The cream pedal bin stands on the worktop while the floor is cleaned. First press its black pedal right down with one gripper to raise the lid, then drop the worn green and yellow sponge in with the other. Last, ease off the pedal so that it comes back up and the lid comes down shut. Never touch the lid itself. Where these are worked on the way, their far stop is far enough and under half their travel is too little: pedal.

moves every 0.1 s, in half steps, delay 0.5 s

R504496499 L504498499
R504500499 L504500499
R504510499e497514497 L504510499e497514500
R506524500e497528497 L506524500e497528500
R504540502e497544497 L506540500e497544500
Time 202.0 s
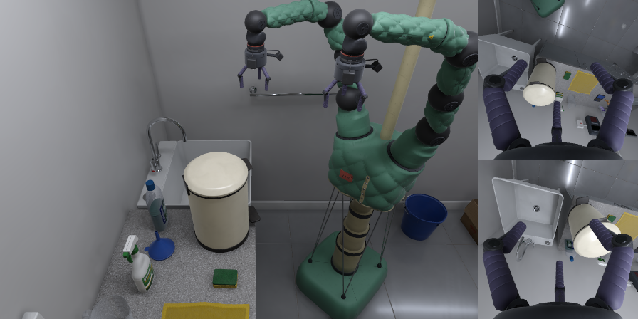C540 R510655543500600500569500428102e585604588 L576638473500600500569500428102e660600482

R503554500e499552499 L504554502e499552499
R503560500e497556500 L503562500e499556499
R504562499e499558499 L503564500e499558499
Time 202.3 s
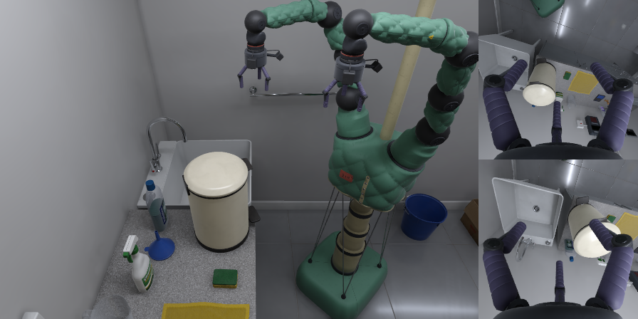C540 R510656543500600500569500428102e585604588 L576638473500600500569500428102e660600482

R506558500e499558499 L504560499e499558499
R506552500e497558497 L506552500e497558500
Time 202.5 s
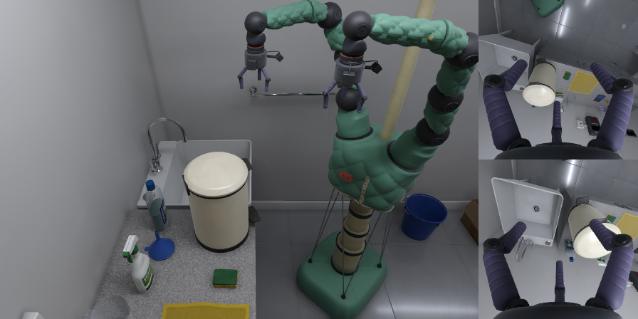C540 R510658543500600500569500428102e585607588 L576640473500600500569500428102e660603482

R506550500e497556497 L506552500e497558500
R503552500e496556498 L506552500e497556500
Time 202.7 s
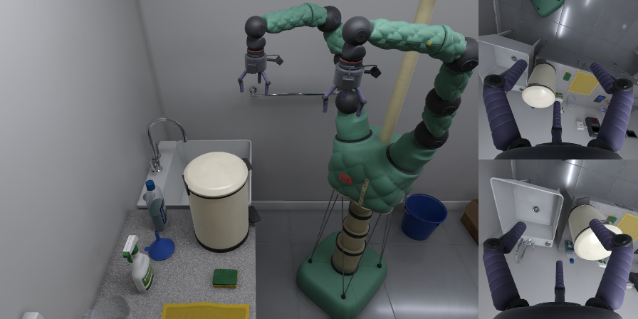C540 R510663543500600500569500428102e585612588 L576645473500600500569500428102e661607482

R503554500e496556498 L503556500e497556500
R503554500e496556498 L503554500e497556500
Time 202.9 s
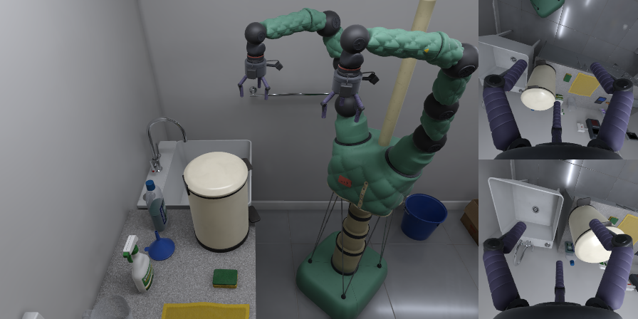C540 R510668543500600500569500428102e585616588 L576650473500600500569500428102e661612482

R504552499e497556497 L504552499e497556500
R506548500e497556497 L506550500e497556500
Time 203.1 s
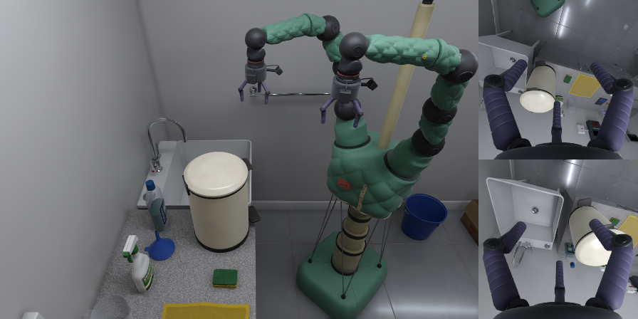C540 R510672543500600500569500428102e585621588 L576655473500600500569500428102e661616482

R506548500e497554497 L506550500e497554500
R503546500e497552497 L503546500e497552500
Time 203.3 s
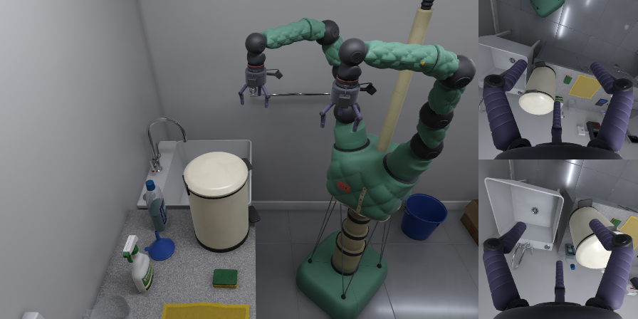C540 R510677543500600500569500428102e585625588 L576659473500600500569500428102e661620482

R503544500e496550498 L503544500e496550498
R503542500e496550498 L503542500e494552500
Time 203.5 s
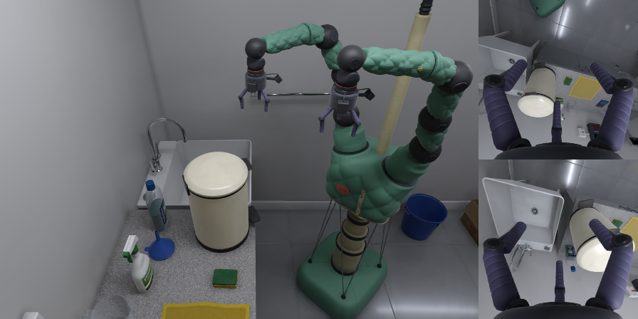C540 R510681543500600500569500428102e585629588 L576664473500600500569500428102e661625482

R504534499e496552498 L506534500e494554500
R506522500e497540497 L506524500
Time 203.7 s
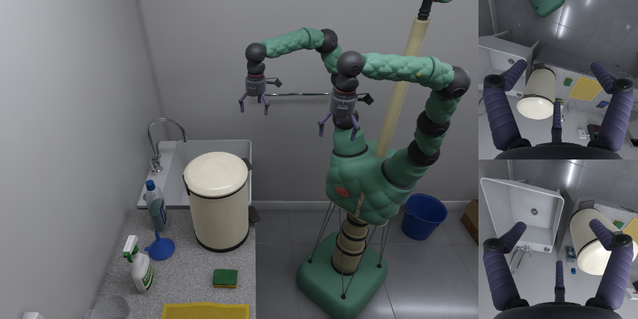C540 R510686543500600500569500428102e585634588 L576668473500600500569500428102e661629482

Re497522497
hold
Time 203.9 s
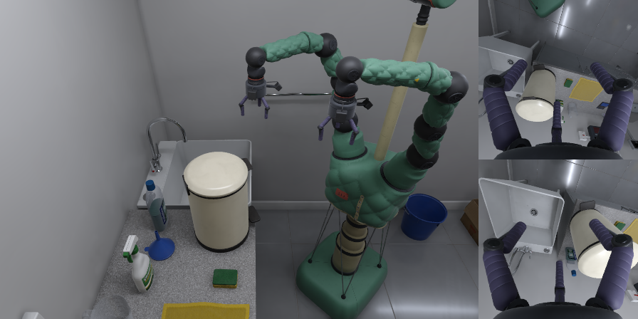C540 R510689543500600500569500428102e585636588 L576671473500600500569500428102e661631482

hold
hold
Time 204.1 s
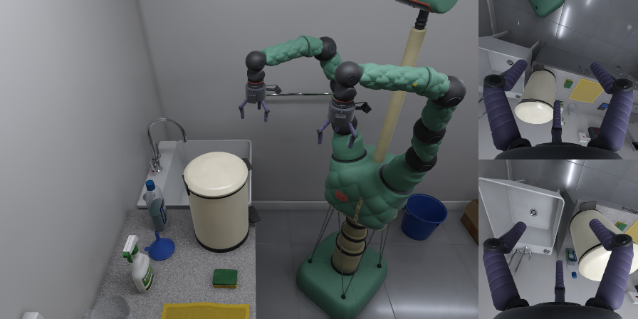C540 R510693543500600500569500428102e585641588 L576675473500600500569500428102e661637482

hold
hold
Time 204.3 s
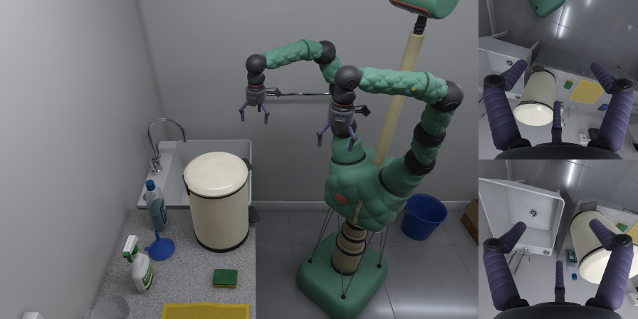C540 R510695543501600500569500428102e585644588 L576677473500600500569500428102e660639482

R509508498499502501460 L489512491497506503500
R514522495497504503460 L471528480494512503500
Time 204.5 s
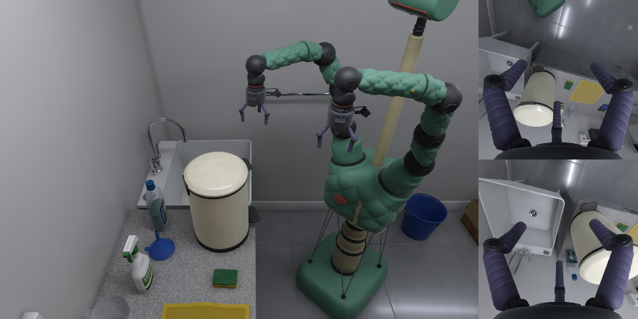C540 R510695543500600500569500428102e585644588 L576678473500600500569500428102e660639482

R523540490494510505460 L448550466487524504500
R529554487493512507500 L427568455483532505500
R531564483490516509460 L419578449478540506500
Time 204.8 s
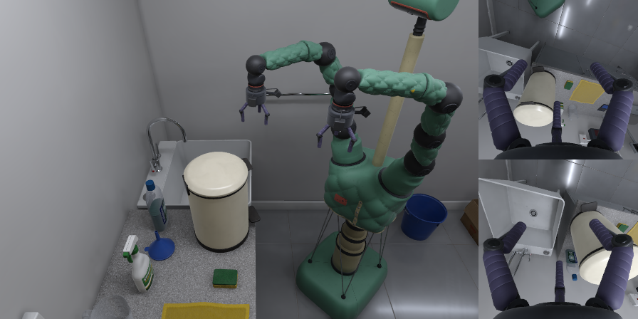C540 R510695543500600500569500428102e585644588 L576678473500600500569500428102e660639482

R531568480488518511460 L419578449477542507500
R530568479487520512460 L423574450475544509500
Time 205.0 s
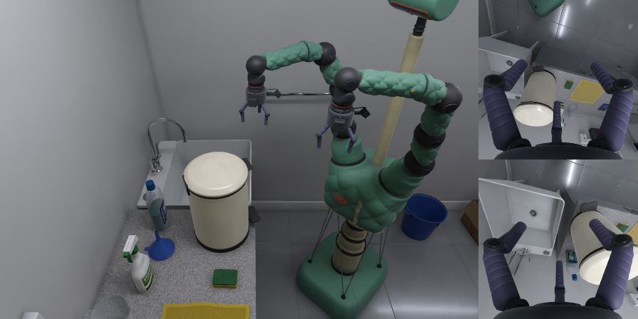C540 R511697542500600499569500427102e585644588 L574679472499600499567499426102e659640482

R528568475487520512460 L426570453475544509500
R524566473487520512460 L427566455474544510500
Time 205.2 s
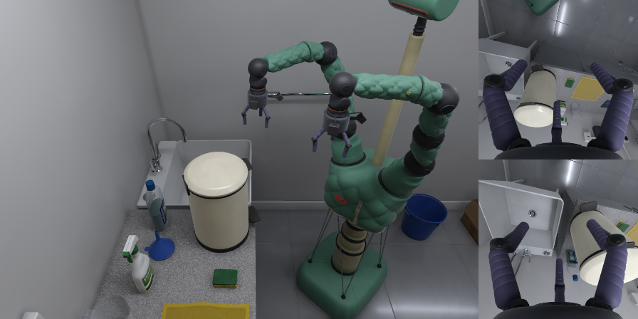C540 R512701542498600498566499425080e588644590 L569684469498600495561497421102e656641481

R520566469487522512460 L429564456474544510500
R517564468487522512462 L430562458473544508500
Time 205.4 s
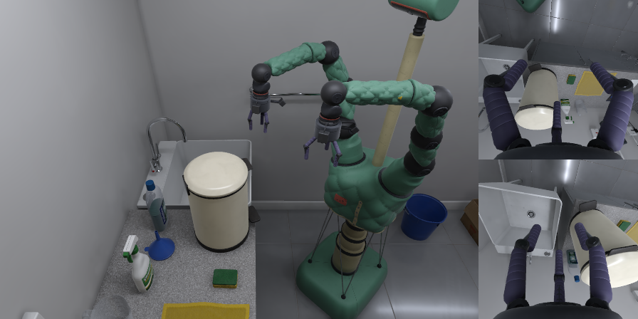C540 R514705541496600496564499423062e589644591 L564689466497600491555494416102e653641481

R513562467487522512500 L433560458474544507500
R512558465485522513500 L437560460474546507500
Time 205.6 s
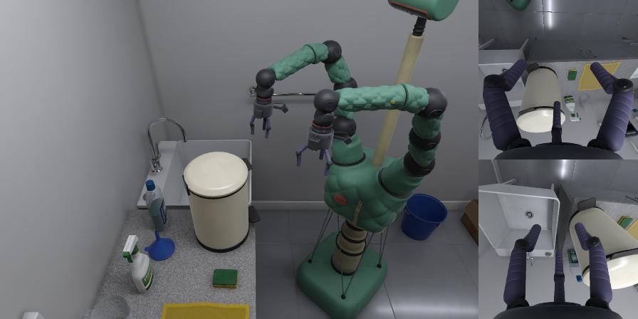C540 R517712538492599492558498419054e593644594 L556697461493598484542488410102e648644480

R509556465485522513500 L437558460475546509500
R508554464485522513500 L438556461475546509500
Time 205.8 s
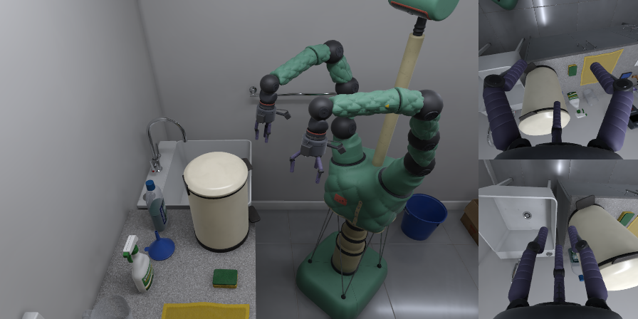C540 R518718536488599489553497416021e595645595 L550702458488597478531483407102e645645480

R505554463487520512500 L437556462475544509500
R504552462487520512500 L437556462475544509500
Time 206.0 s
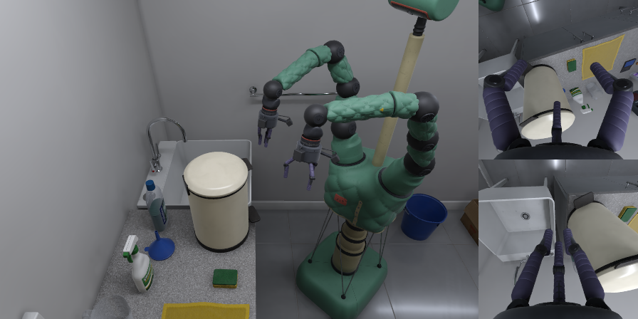C540 R519723533484598486548496412010e596645595 L544707454484595473520477405102e642646479

R501552462488522513500 L437554462475544509500
R499552460488522513500 L438554464475544509500
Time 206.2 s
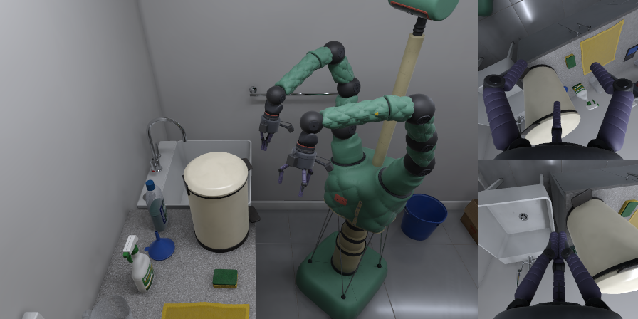C540 R519728531480597484543494410002e597646595 L539712451479593469509471405102e639648478

R498550459485522513500 L438556464475544509500
R497550457485522513500 L438556464475546509500
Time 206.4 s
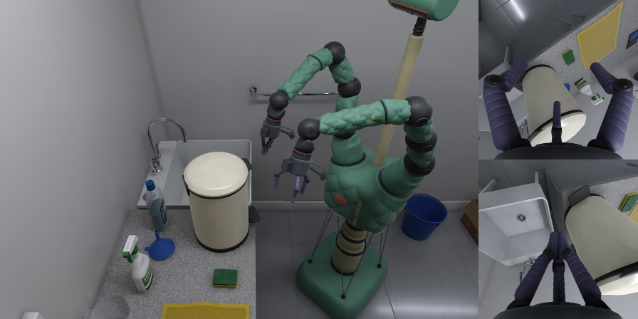C540 R520733528475595481538492408002e597647595 L534717448473590466498465406102e637649477

R497550457485522513500 L437556465475546509500
R495550456485522513500 L435556464475546509500
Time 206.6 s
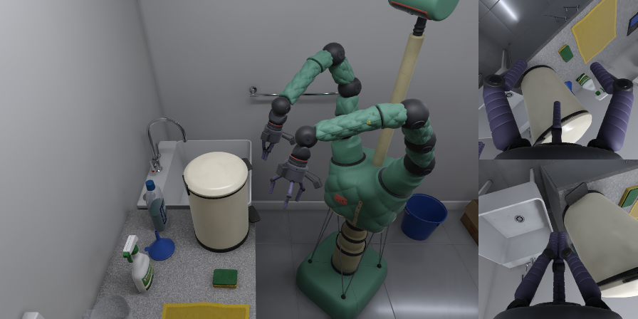C540 R519737525471594480533490406002e596648594 L529721445467587464488458410102e635651476

R495552456485520513500 L435556464475544509500
R493554456487520512500 L434560462475544509500
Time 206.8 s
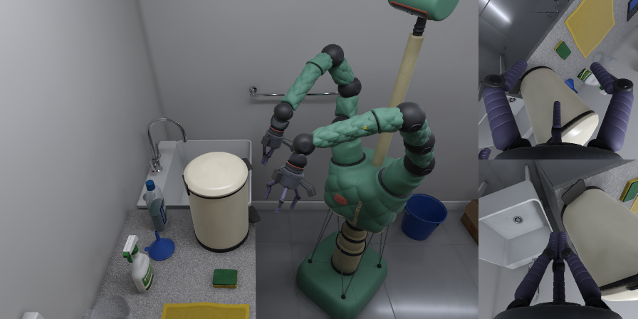C540 R519741522467592479527488405002e595649592 L524726442461584463478452415102e632654475

R491556454487520512500 L434562462475544509500
R488558454487522512500 L431564462475544509500
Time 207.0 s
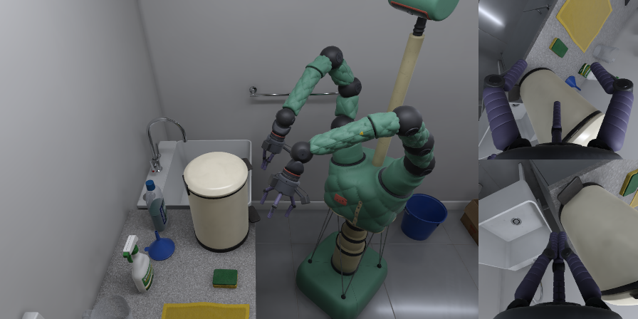C540 R518746518462590477522485404002e593651590 L518731439455581463469447421102e629656473

R488560454485522513500 L430566461475544509500
R485560457485520513500 L427572460475544509500
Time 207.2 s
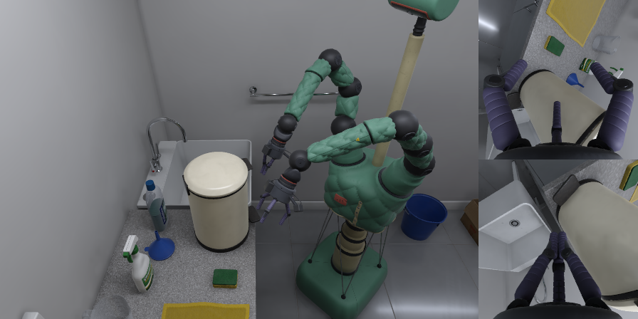C540 R517750515458587476517482403002e592653588 L513735436449578463461441429102e627659471

R485560460487518512500 L426574459475544509500
R482556465490516509500 L428574462477540510500
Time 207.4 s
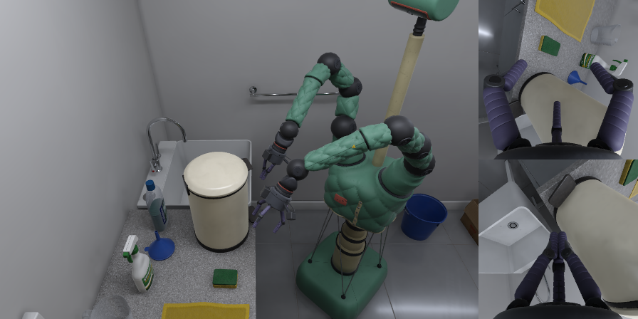C540 R516754511454585476512479403002e591657585 L508740434443575465454436439102e623663468

R483550469491514508500e480550459 L433570464480536507500
R482548473493512507500e471538459 L435570467483532508500
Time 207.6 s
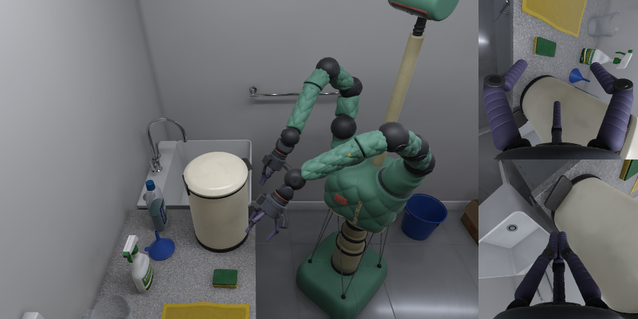C540 R515760508450583476507476403002e590661582 L502746431438571467448431449102e619669466

R480552475e460530455 L431578465487526506500
R475556474e455532452 L428590465490518507500
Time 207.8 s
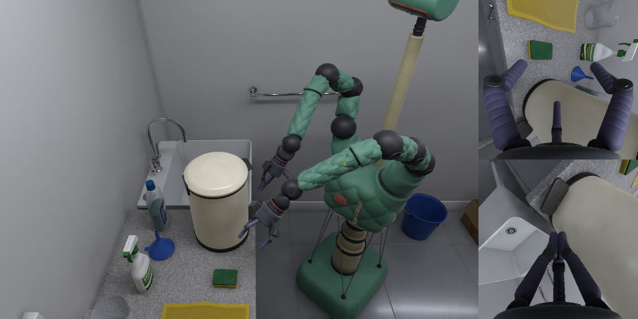C540 R514765504446580476503472404002e589667579 L496752427433568471444428460102e615675463

R472556477e453534453 L431594465493510504500
R473550481e456530459 L441590473
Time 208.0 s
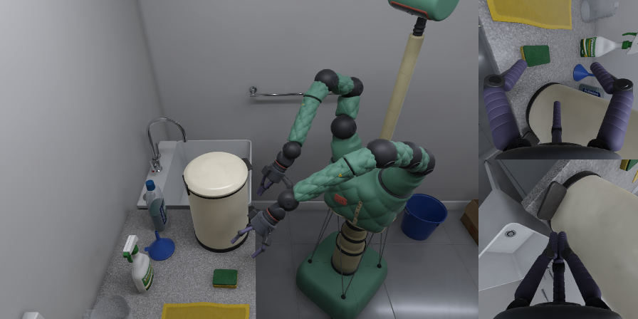C540 R512769501443578476499470405002e588671576 L490758425429565474442425470102e611682460

R481538488e465522470 L457570482
R488524492 L475548493
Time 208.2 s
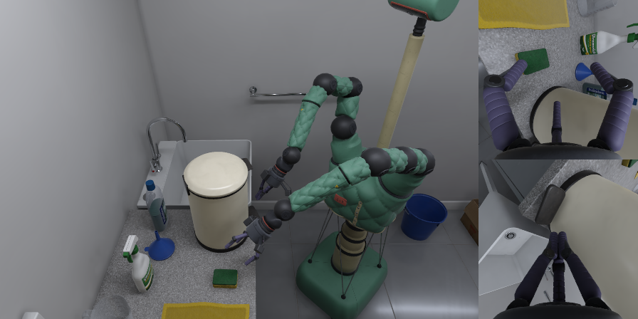C540 R511772500441577476497469405002e587673574 L486762423427564477440423476102e609686460

L489524497
R499502499 L497508500500500503500
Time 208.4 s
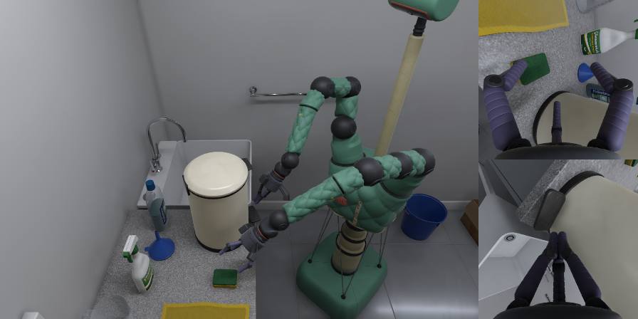C540 R508778497441577476497468405002e582676569 L479772419425563479440422482102e602702458

hold
L504498502
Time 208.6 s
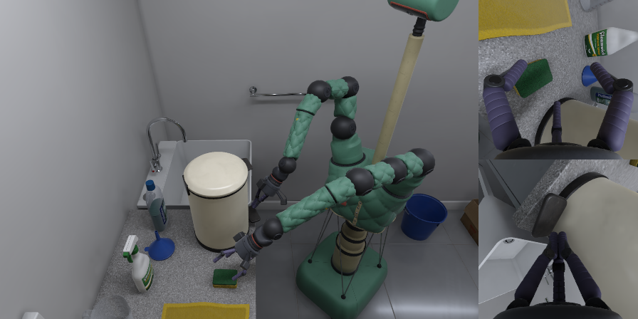C540 R506782496441577476496468405002e579678566 L474779417425562479440422483102e598713459

hold
hold
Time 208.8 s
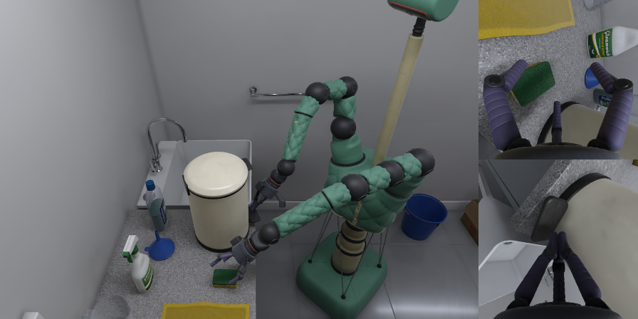C540 R505784496441577476496468405002e578679565 L472782416424562479440422483102e597718460

hold
hold
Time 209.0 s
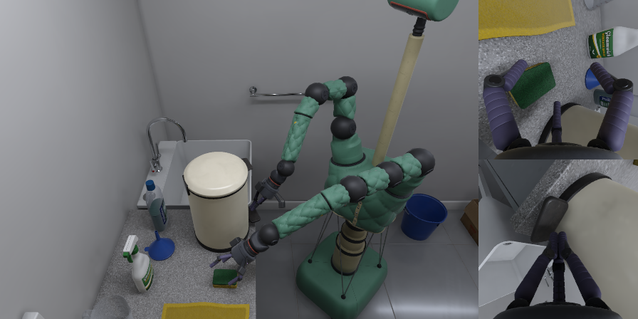C540 R505784496441577476497468405002e578679565 L472782416424562479441421483102e597719460

R504496499 L507494502
R506494500 L510492502
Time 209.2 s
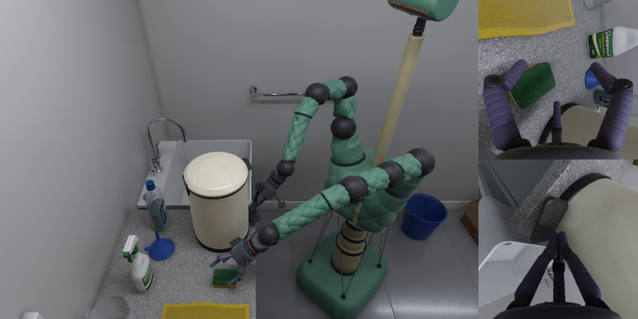C540 R504784495441577476497468405002e577679565 L472782416424561479441421483102e597719460

hold
R506492500
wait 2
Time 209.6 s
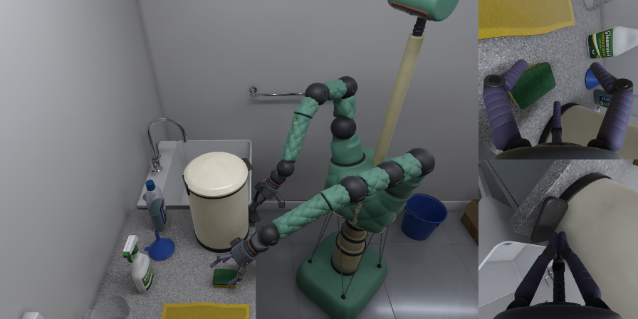C540 R504784495441577476497468405002e577679565 L472782416424561479441421483102e597719460

hold
hold
